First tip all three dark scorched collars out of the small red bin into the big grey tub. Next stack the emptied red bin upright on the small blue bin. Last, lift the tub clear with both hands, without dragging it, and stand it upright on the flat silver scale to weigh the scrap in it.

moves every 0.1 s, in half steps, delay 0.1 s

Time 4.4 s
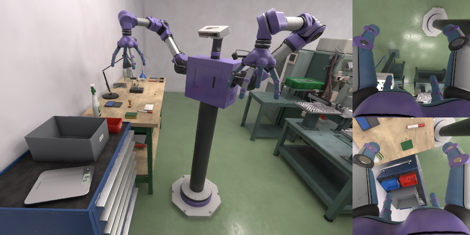C527 R421555556500600500549500413195t500390679i609500679m500609679r391500679 L589555438500600500424500565195t500610679i610500679m500390679r390500679

hold
R492502490494498500500
R481506475487496498500
R463512455475494496500
R451516437463492496500
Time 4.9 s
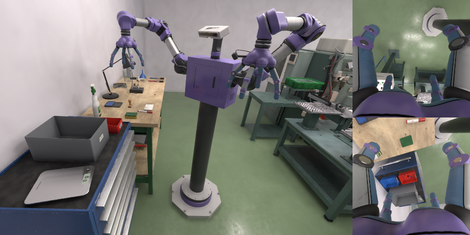C527 R419556552501600494550494414195t500390679i609500679m500609679r391500679 L589555438500600500424500564195t500610679i610500679m500390679r390500679

R443520427456492496500
R440522423454492497500
R442522423453494497500
R442522425451496498500
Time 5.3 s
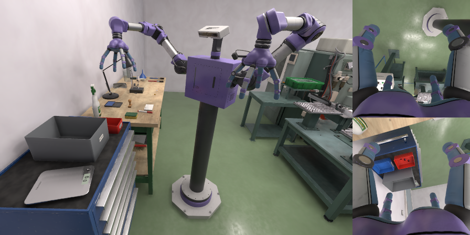C527 R407560536506593465555468423195t500390679i609500679m500609679r391500679 L589555438500600500424500564195t500610679i610500679m500390679r390500679

R443524427451498500500
R443526427451502500500
R444526430451504500500
R448528435451506500500
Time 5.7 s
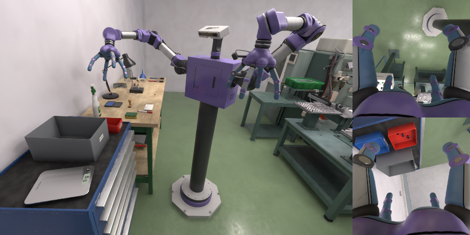C527 R396565519508577436555443439195t500390679i609500679m500609679r391500679 L589555438500600500424500564195t500610679i610500679m500390679r390500679

R452530440452510502500
R453530444452512502500
R457532449454516501500
R460534452456520500500
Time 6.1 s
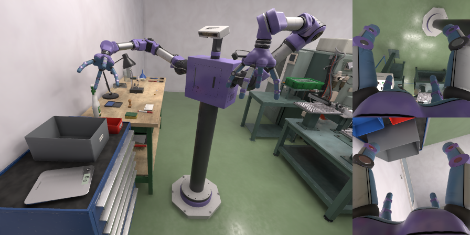C527 R386570507504551414552426457195t500390679i610500679m500609679r391500679 L589555438500600500424500564195t500610679i610500679m500390679r390500679

R465534459458522500500
R469534466460526499500
R473536471463530498500
R477536476465532497500
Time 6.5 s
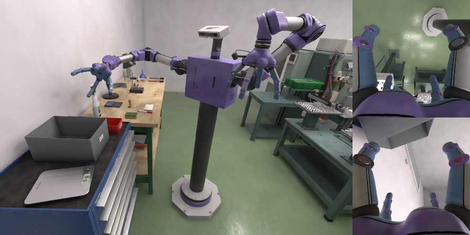C527 R378576499489525404545415473195t500390679i610500679m500609679r391500679 L589555438500600500424500564195t500610679i610500679m500390679r390500679

R483528482472528497500
R492518490482522498500
R496512495491516499500
R497512499495512498500
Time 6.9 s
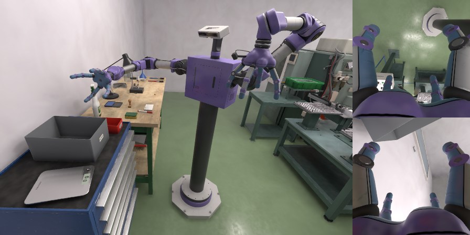C527 R375580496472509404539410480195t500390679i610500679m500609679r391500679 L589555438500600500424500564195t500610679i610500679m500390679r390500679

R497512499495512498500
R497512499495512498500
R499512498495510498500
R499512498494510496500
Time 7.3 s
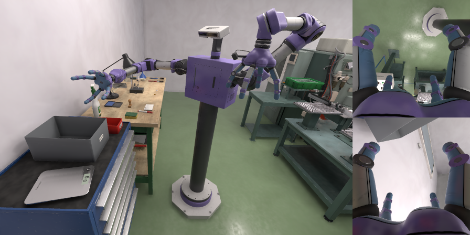C527 R374583496464506407536409480195t500390679i610500679m500609679r391500679 L589555438500600500424500564195t500610679i610500679m500390679r390500679

R498518501492520494500
R496524501490532491500
R498528501492538488500
R501534502496540482500
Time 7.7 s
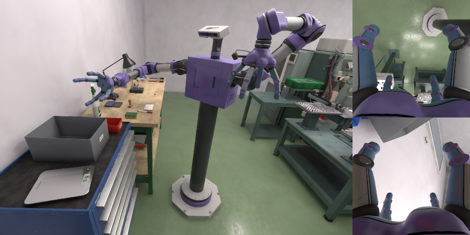C527 R372586496451502413529406481195t500390679i610500679m500609679r390500679 L589555438500600500424500564195t500610679i610500679m500390679r390500679

R507536502502538480500
R506528504506534481500
R506524506508530480500
R508522506512528479500
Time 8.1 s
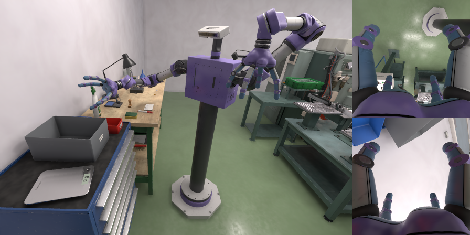C527 R373593498431512429510404474195t500390679i610500679m500609679r390500679 L589555438500600500424500564195t500610679i610500679m500390679r390500679

R510522505514526478500
R511522502516522478500
R511520502518520479500
R513520502522520478500
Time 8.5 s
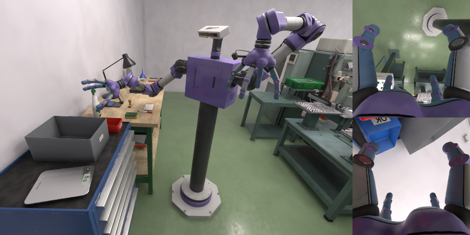C527 R375599499424530443491407464195t500390679i610500679m500609679r390500679 L589555438500600500424500564195t500610679i610500679m500390679r390500679

R517522500523518475500
R521524499523516475500
R525526498526514476500
R532530495528514476500
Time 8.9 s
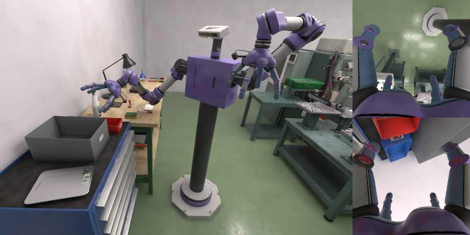C527 R379604500425551457472418451195t500390679i610500679m500610679r390500679 L589555438500600500424500564195t500610679i610500679m500390679r390500679

R542536488527514474500
R551540482528512471500
R560544477530512471500
R569548472532512470500
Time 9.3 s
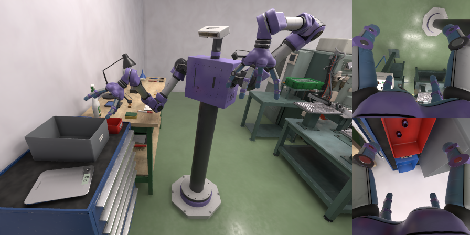C527 R389613498434571474454436439195t500390679i610500679m500610679r390500679 L589555438500600500424500564195t500610679i610500679m500390679r390500679

R568546470531510472500
R559536473526508478500
R538524483518506485500
R518512492
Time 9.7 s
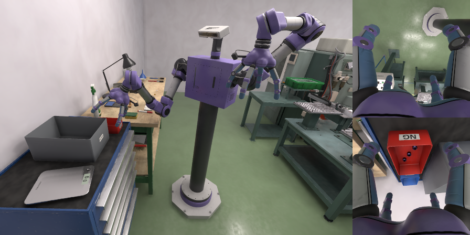C527 R403622493447584493442457431195t500390679i610500679m500610679r390500679 L589555438500600500424500564195t500610679i610500679m500390679r390500679

hold
hold
hold
R494512500501500496500t500505500i495500500m500495500r505500500
R488524502501500491500
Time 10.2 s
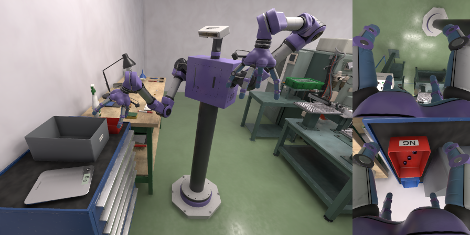C527 R404623492448585495440460431195t500390679i610500679m500610679r390500679 L589555438500600500424500564195t500610679i610500679m500390679r390500679

R482538502502500487500t500504500i496500500m500496500r504500500
R480544503500500483500t500503500i496500500m500496500r504500500
R480550503502500480500t500503500i496500500m500496500r504500500
R482550502502500480500t500503500i496500500m500496500r504500500
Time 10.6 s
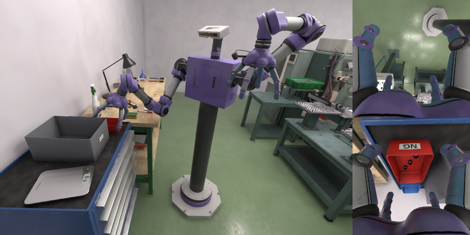C527 R401630493456590496437466430187t500396679i603500679m500603679r397500679 L589555438500600500424500564195t500610679i610500679m500390679r390500679

R487548500502500482500t500503500i496500500m500496500r504500500
R492542501502500482500t500503500i496500500m500496500r504500500
R494532500502498487500t500503500i496500500m500496500r504500500
R496522499501498491500t500503500i496500500m500496500r504500500
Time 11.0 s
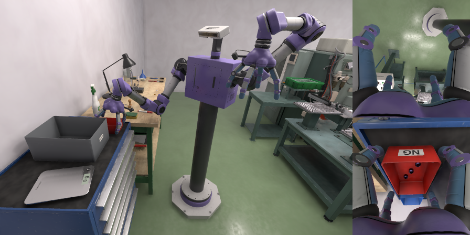C527 R398640493469595498433476430177t500401679i597500679m500597679r403500679 L589555438500600500424500564195t500610679i610500679m500390679r390500679

R498512501501500496500t500503500i496500500m500496500r504500500
Rt500504500i496500500m500496500r504500500
Rt500505501i496500500m500496500r504500500
Rt500506501i495500500m500496500r504500500
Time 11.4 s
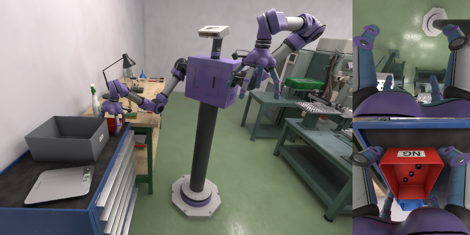C527 R398643493474597500432481429171t500402678i594500679m500593679r407500679 L589555438500600500424500564195t500610679i610500679m500390679r390500679

Rt500507501i495500500m500496500r504500500
Ri495500500m500501500r499500500
Rt500507500i495500500
Rt500503500i499500500m500499500r501500500
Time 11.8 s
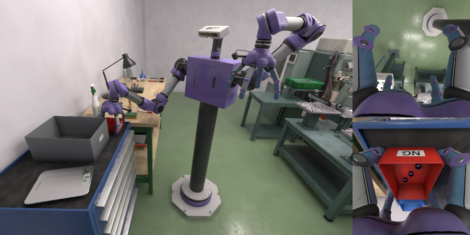C527 R398643493474597500432482429166t500405678i589500679m500590679r410500679 L589555438500600500424500564195t500610679i610500679m500390679r390500679

Rt500509501i490500501m500488501r512500501
Rt500515502i480500501m500477501r523500501
Rt500521502i473499500m499473500r528501500
Rr525502500
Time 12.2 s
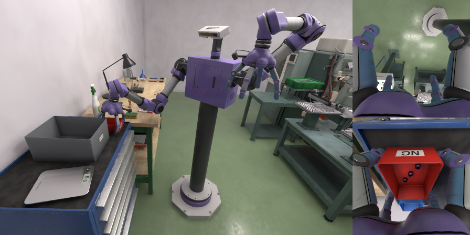C527 R398643493474596500432481429159t500408679i585501679m501587679r413498679 L589555438500600500424500564195t500610679i610500679m500390679r390500679

Ri476496499m497477500r524504500
R503492501494500508500t500517501m496477500r524504500
R504474501487500517500i476495499
R504448501481500525500
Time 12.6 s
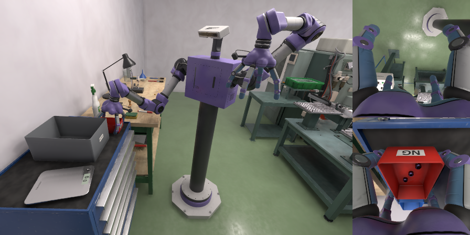C527 R398642493471596498433478429155t500411679i584503679m502585680r414498679 L589555438500600500424500564195t500610679i610500679m500390679r390500679

R503426501475502526500i476493499r524505500
R502410499471504521500
R499398496470506512500
R498394488469506502500i475491499m495477500r524506500
